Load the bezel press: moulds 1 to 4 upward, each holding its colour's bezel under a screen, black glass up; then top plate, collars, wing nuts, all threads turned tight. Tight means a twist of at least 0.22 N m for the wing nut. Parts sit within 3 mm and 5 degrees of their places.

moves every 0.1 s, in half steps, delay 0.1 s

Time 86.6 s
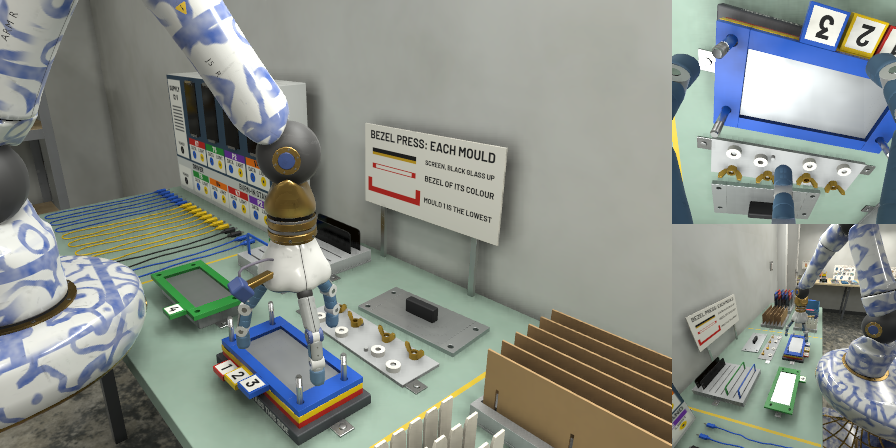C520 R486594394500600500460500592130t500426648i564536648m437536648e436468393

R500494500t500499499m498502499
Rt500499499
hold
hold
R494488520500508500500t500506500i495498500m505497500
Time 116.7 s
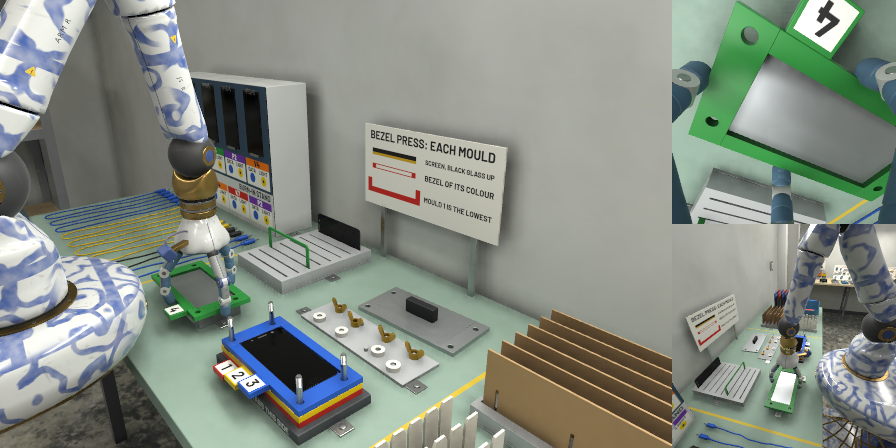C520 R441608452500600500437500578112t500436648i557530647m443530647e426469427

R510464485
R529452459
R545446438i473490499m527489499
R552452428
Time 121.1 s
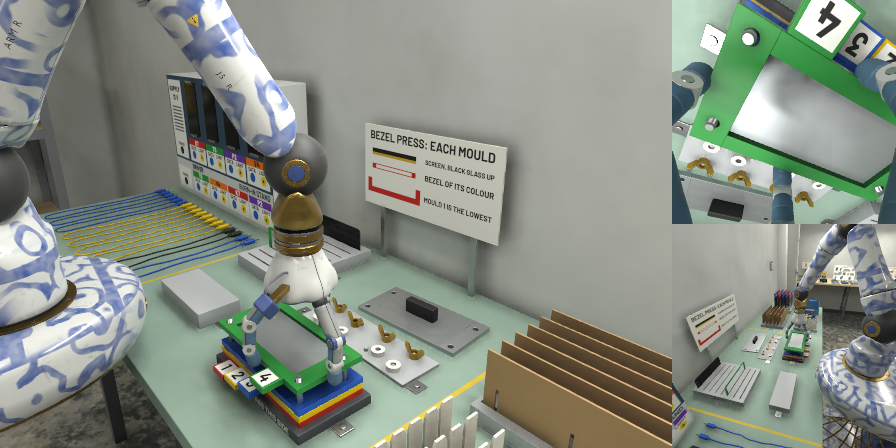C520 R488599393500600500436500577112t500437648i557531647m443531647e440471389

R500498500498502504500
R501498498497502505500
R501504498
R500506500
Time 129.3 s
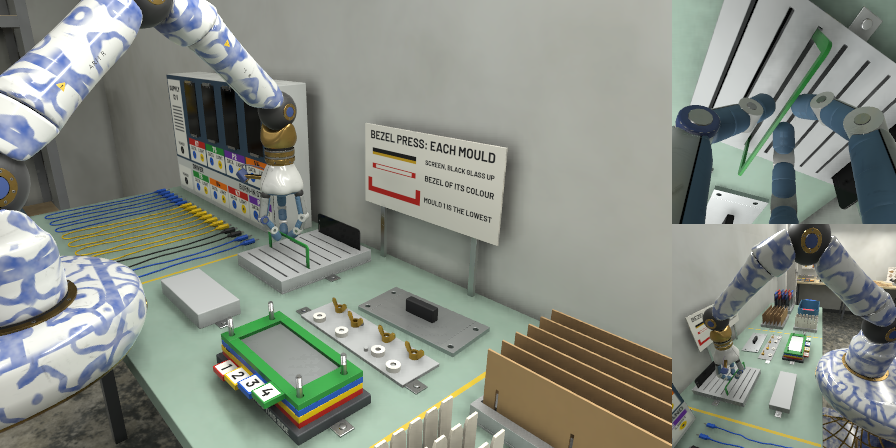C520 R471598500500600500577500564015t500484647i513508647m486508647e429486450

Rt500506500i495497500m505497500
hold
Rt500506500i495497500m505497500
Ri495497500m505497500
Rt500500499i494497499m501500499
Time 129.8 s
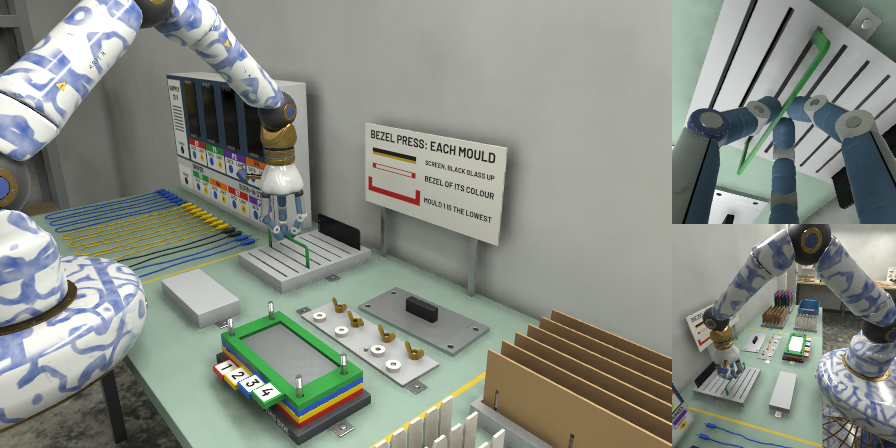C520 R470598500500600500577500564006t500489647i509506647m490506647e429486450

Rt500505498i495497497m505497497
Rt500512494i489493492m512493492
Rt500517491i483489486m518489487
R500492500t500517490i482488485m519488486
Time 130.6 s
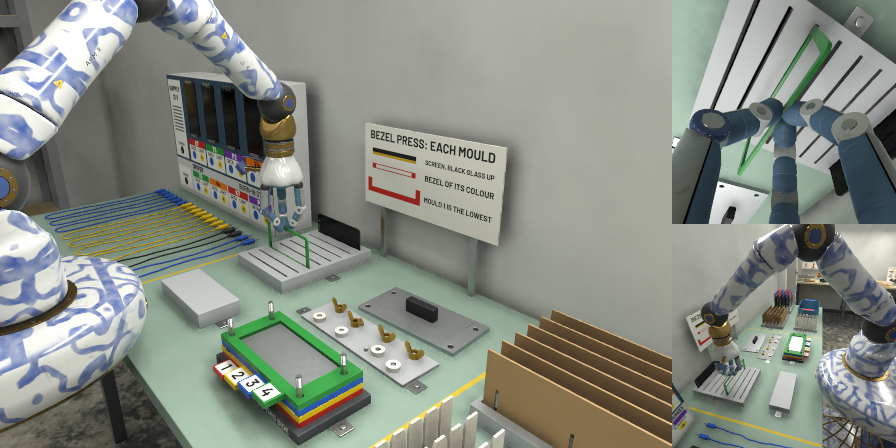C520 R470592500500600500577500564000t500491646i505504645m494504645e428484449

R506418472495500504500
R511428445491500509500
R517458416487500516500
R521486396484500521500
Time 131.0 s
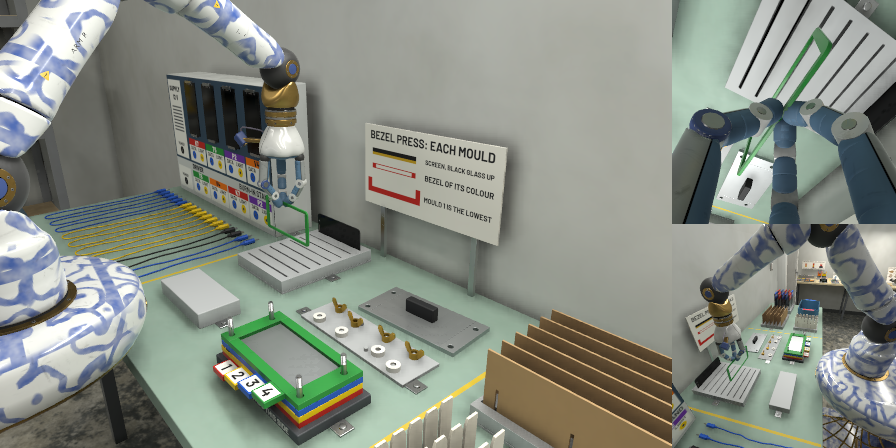C520 R472577491496600496577506564000t500491646i505504645m494504645e425477442

R522500390482500520500
R522504390482500520500i484489488
R522506390482500520500
R523506388482500520500
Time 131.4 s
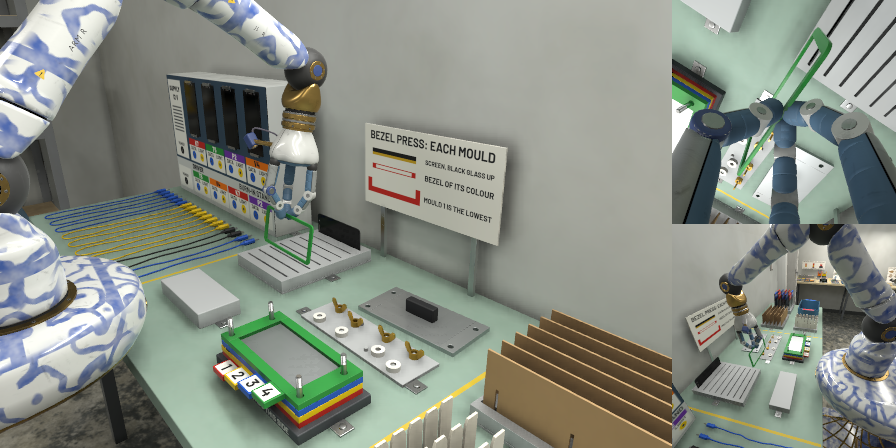C520 R476576468481597485575524562000t500491646i505504646m494504645e431475435

R521506389482500520500e530512486
R520506390482500520500
R522506391482500520500
R524508391482500520500
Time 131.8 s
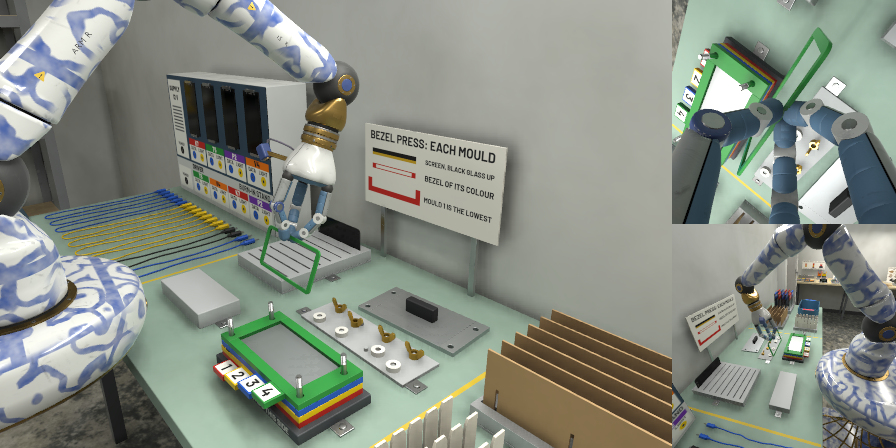C520 R480577443467590473570543558000t500491646i505504646m494504645e437477431

R522510390482500520500
R521516393482500520500
R519526397482498520500
R512536418484498517500
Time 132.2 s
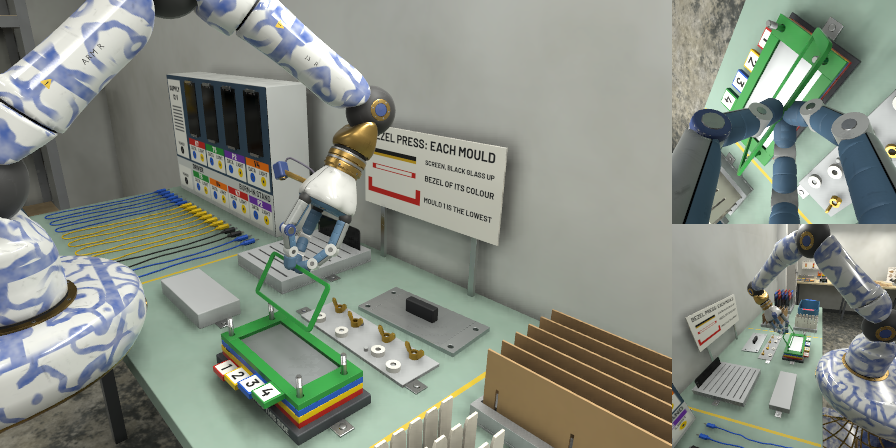C520 R485580419454580463562559551000t500491646i505504646m494504645e447483427

R500540453486500513500
R493534483491500509500
R496520495495500504500
R498508499t500517490i484489489
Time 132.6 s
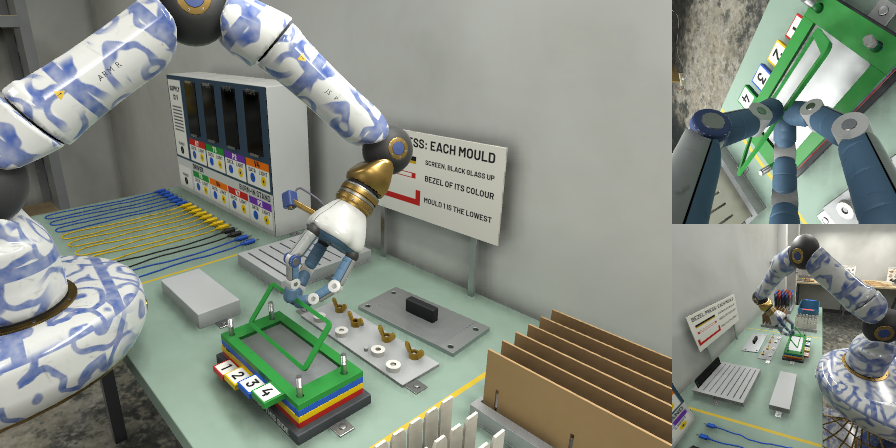C520 R485588410447572456556569546000t500491646i505504646m494504645e454492427

hold
hold
hold
R495504497498498499500
R492510494496496498500
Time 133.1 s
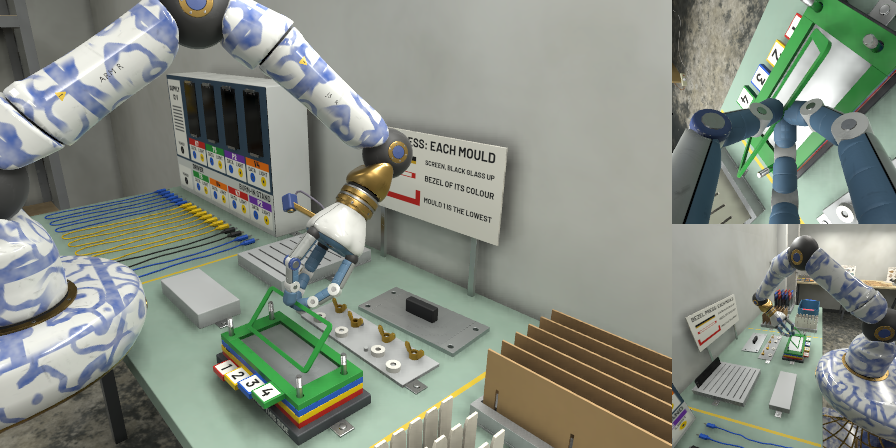C520 R485588410447572456556569546000t500491646i505505646m494505645e455492427

R491512495496496498500
R494512499
R493508501
R495504502
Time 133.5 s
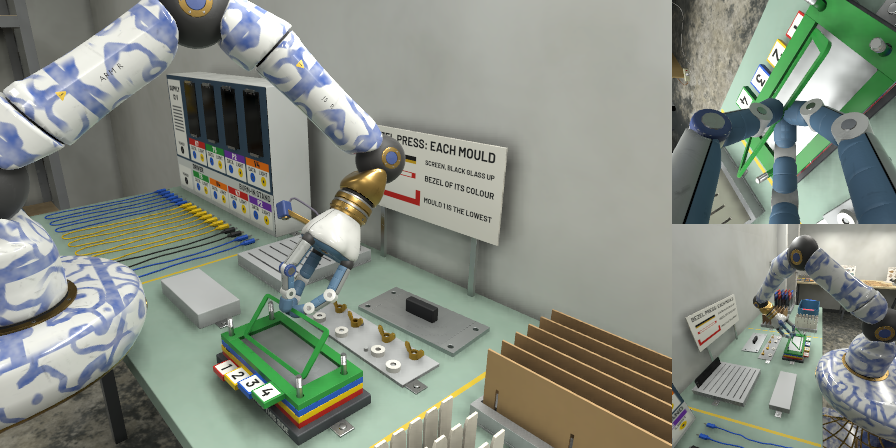C520 R483591409448572453556569546000t500491646i505505646m494505645e454493428

R496504500502502501500
R498504495505504503500
R500504491505504503500
R500504491504504502500
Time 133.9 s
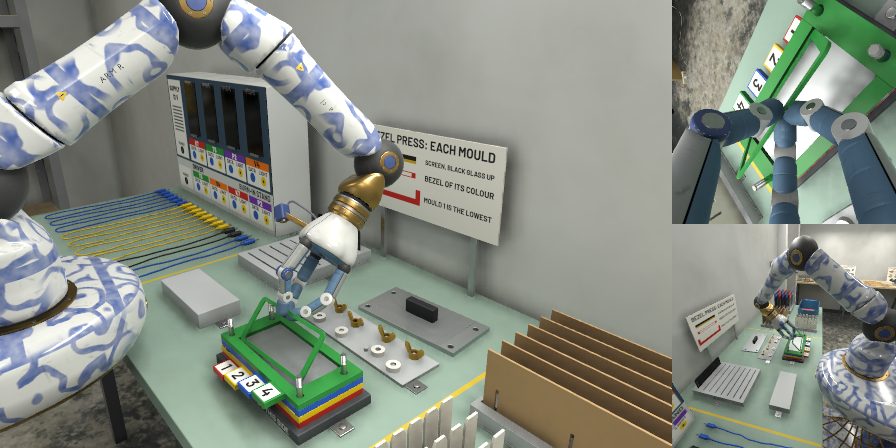C520 R482592409447572455556569546000t500491646i505505646m494505645e455493427

hold
hold
hold
Rt500509495i491494494m509494494
Rt500501500i499500500m501500500
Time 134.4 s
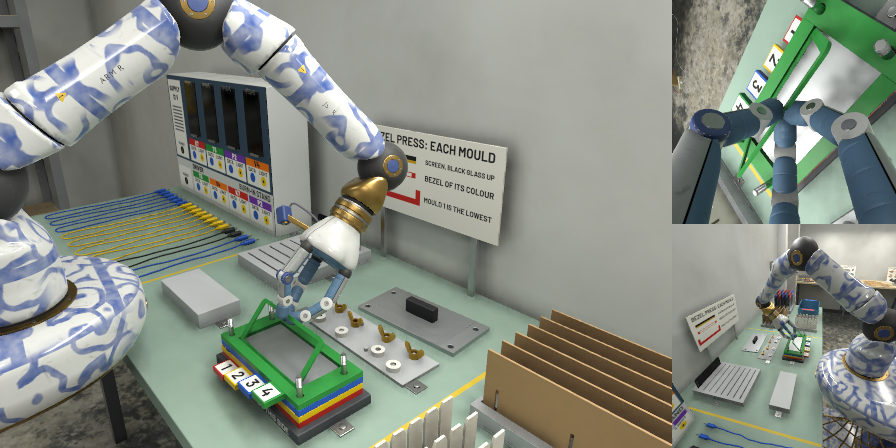C520 R482592408446572457556569546000t500491646i505505646m494505645e456493426

Rt500499500i501500500m499500500
Rt500499500i501500500m499500500
Rt500498499i502500499m499500499
Rt500498499i502501499m498501499
Rt500495499i506502500m496502500
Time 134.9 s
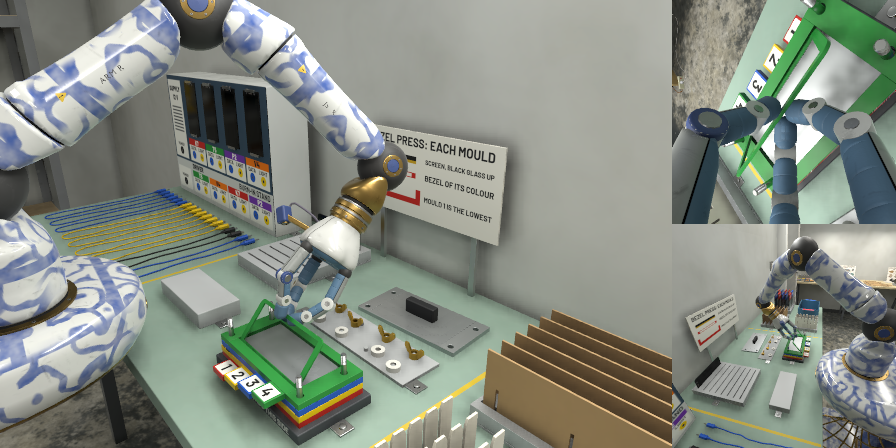C520 R482592408446572457556569546004t500488647i507506646m492506646e456493426

Rt500496500m495502501
hold
Rt500500501
R503506504i501500500
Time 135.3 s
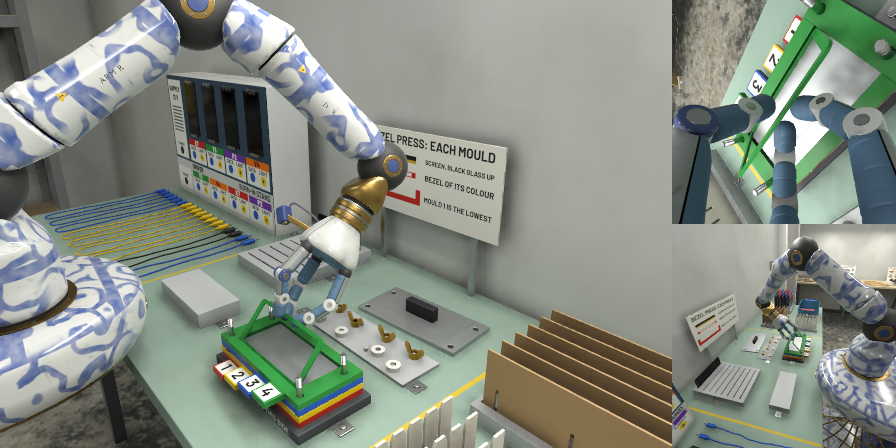C520 R482592408446572457556569546014t500484646i512508646m488508646e456493426

R510514507i501500500m499500500
R512520511
R510522510
R510520507
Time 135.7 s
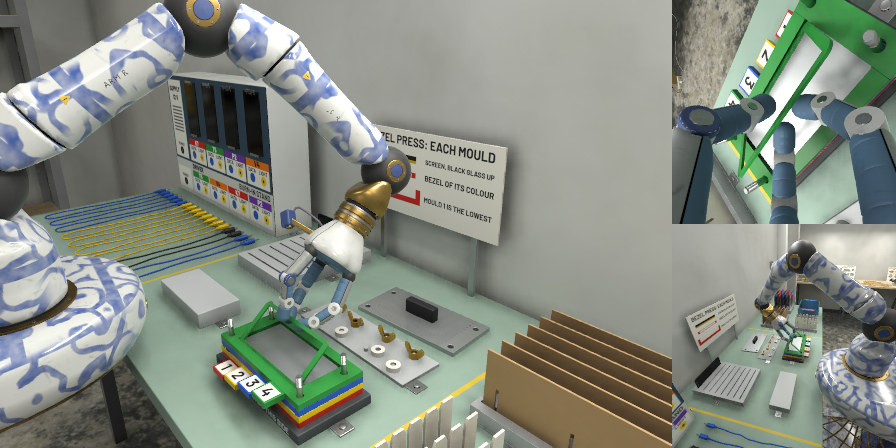C520 R484595409445572457556569546015t500484647i513508646m487508646e457496427

R508520506
R508516506
R508508506
R508502506
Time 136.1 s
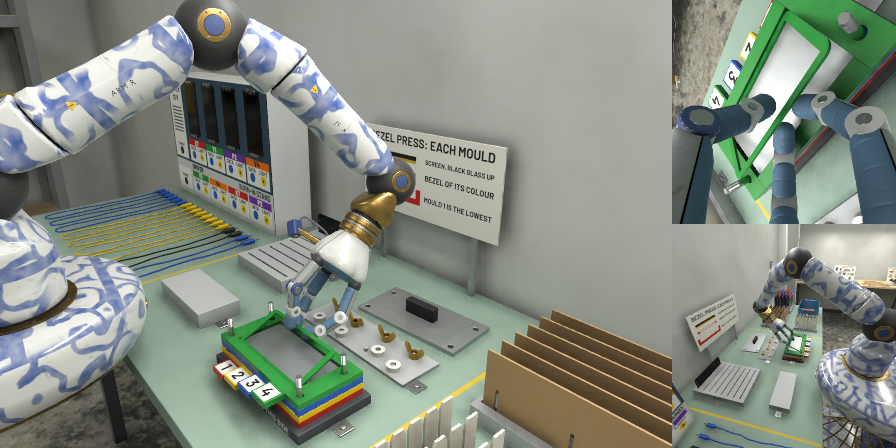C520 R486599411445572457556569546015t500484647i514508646m487508646e459500428

R510502507
R511498508
R513492509
R507478513505500496500
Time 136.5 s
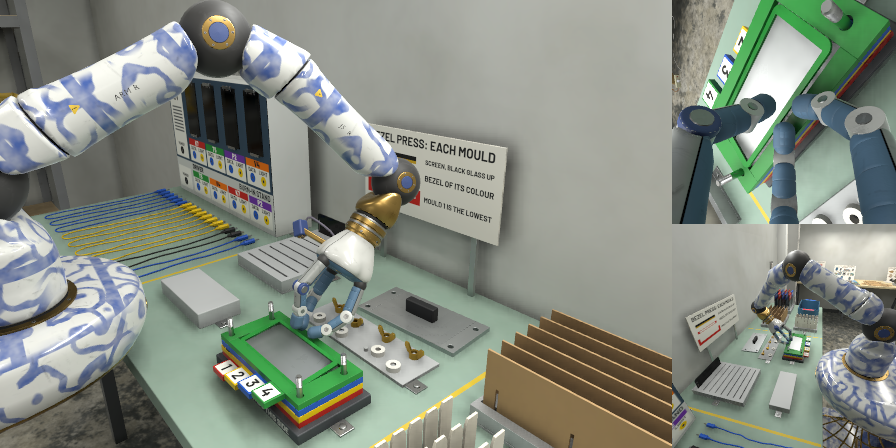C520 R488599413445572457556569546015t500484647i514508646m487508646e460502428

R497460519512500486500
R488450523518500478500
R486450522518500478500
R491460518514502482500
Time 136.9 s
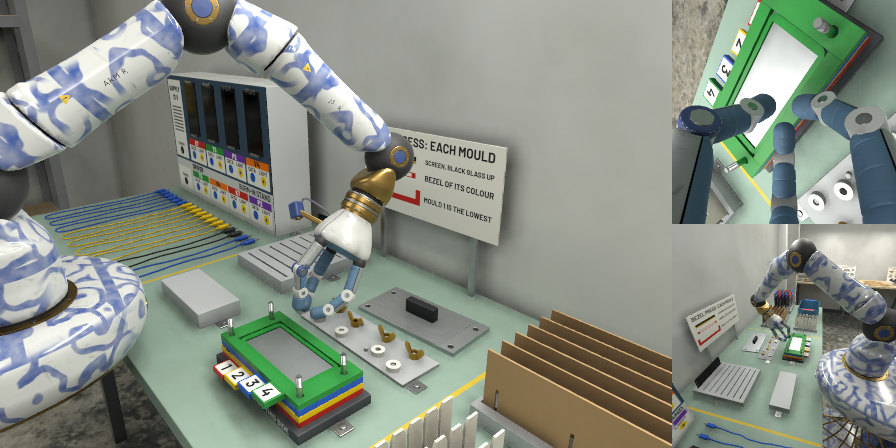C520 R488592416453580463562560551015t500484647i514508646m487508646e455492427

R496474512508502489500
R499486506505500496500
hold
hold
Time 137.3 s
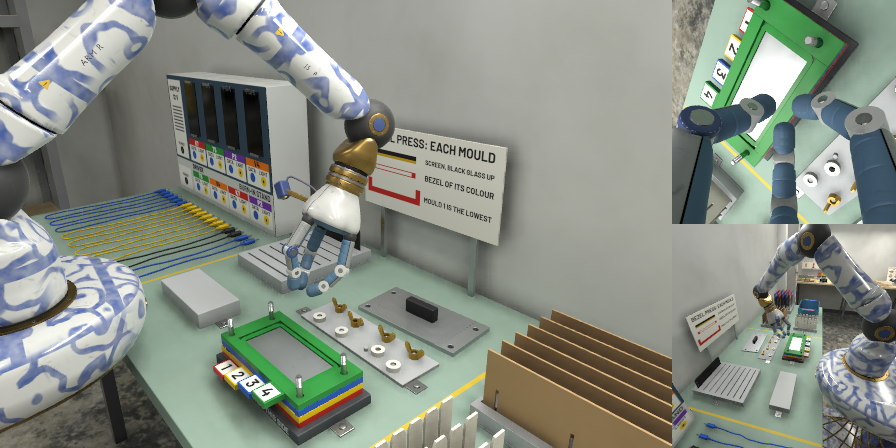C520 R487586419460587470567550555015t500484647i514508646m487508646e448483424

hold
R501500523502500496500
R503500549506500494500
R504502570506500492500
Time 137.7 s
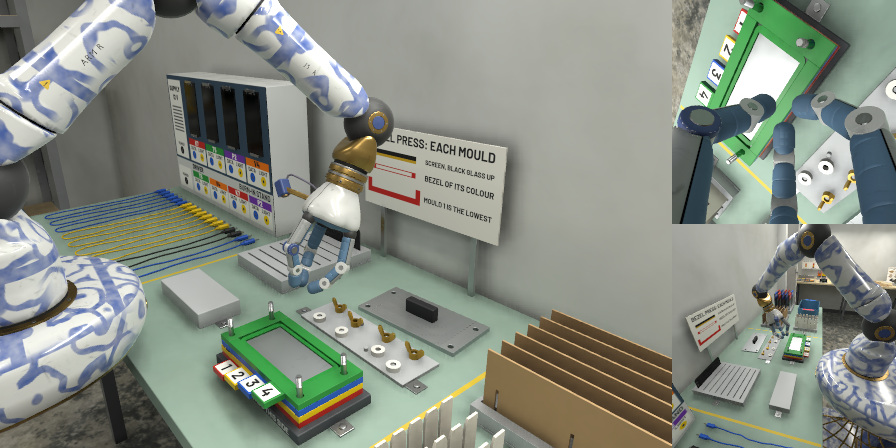C520 R487586423462588471568548556015t500484647i514508646m487508646e448483425

R506502582507500490500
R507502594508500489500
R506502603508500489500
R507504606511500488500
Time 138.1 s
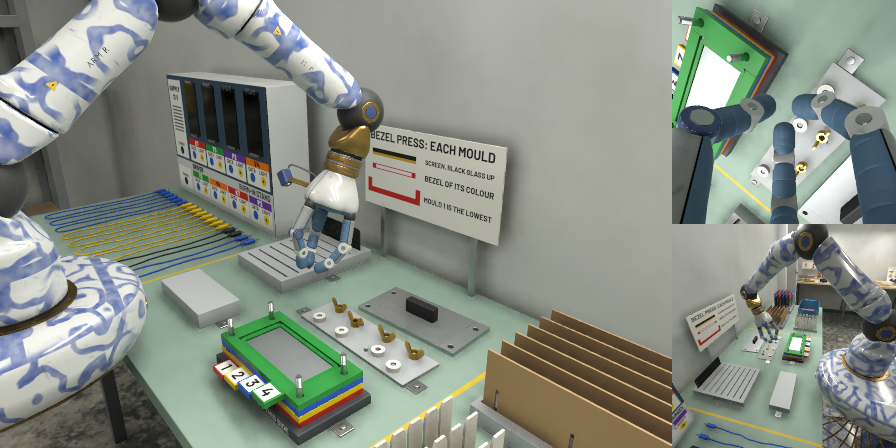C520 R489587442468592475571540558015t500484647i514508646m487508646e446484430

R509504607511500488500
R509502607511500488500
R509502607512500486500
R507504606510500485500
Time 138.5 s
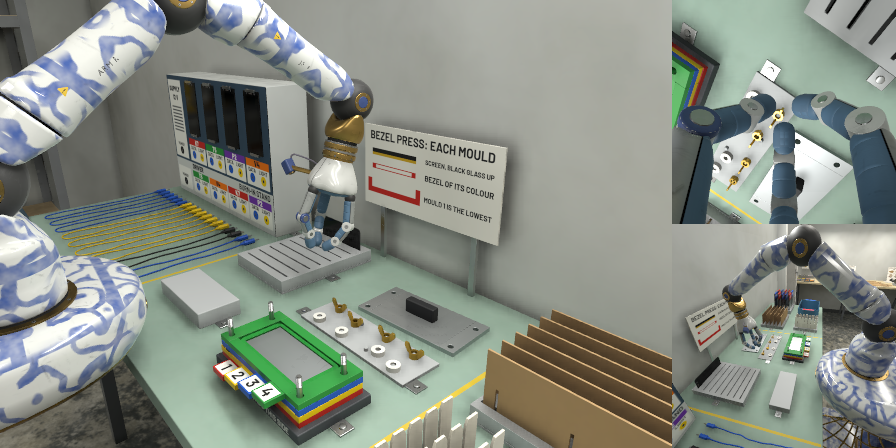C520 R491588465477596482574529561015t500484647i514508646m487508646e445488438

R507504606509500487500
R509504607511500488500
R509504607511500488500
R507504606512500486500
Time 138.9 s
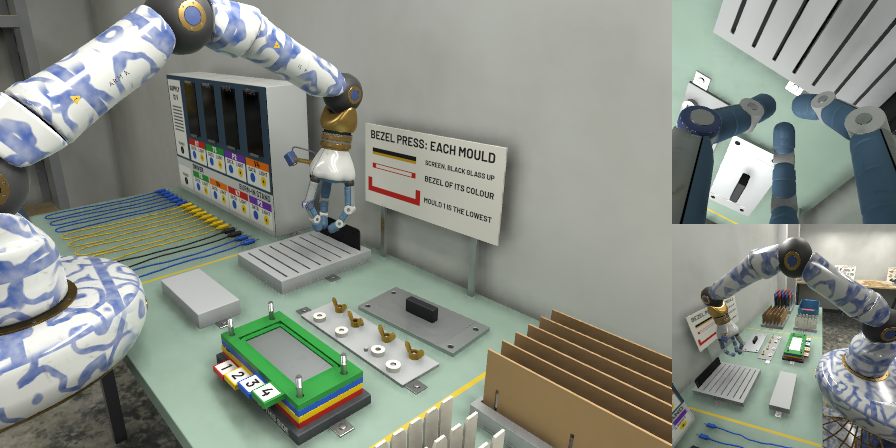C520 R493589489486598489576518563015t500484647i514508646m487508646e444495446

R507504606512500486500
R509504607511500488500
R511504603509500487500
R508504583508500489500
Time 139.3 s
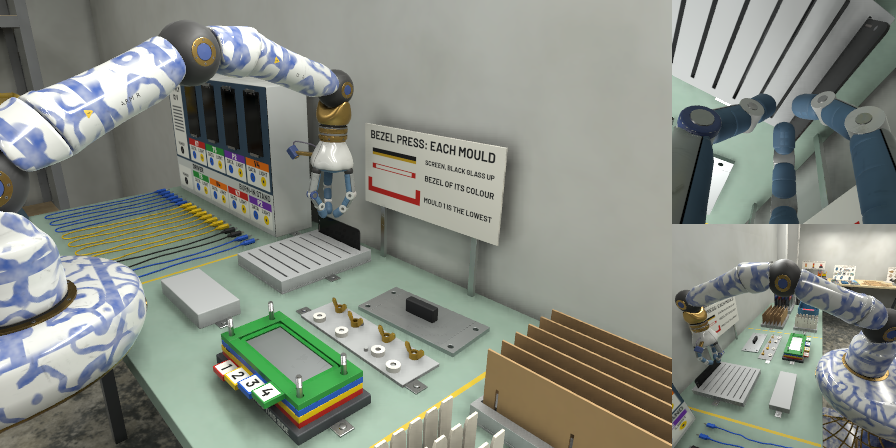C520 R494589512495600496577506563015t500484647i514508646m487508646e443507455

R506502557506500492500
R506500528505500496500
R503500511
hold
